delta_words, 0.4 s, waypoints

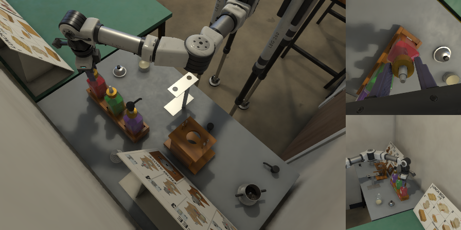R -252 734 531, 0 100 0, -6 0 100, 40. Base. Camera 899, 5 89 45, 100 -6 0

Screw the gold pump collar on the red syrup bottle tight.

R down 2 tipnear 1 ccw 9 open 6 B500500500
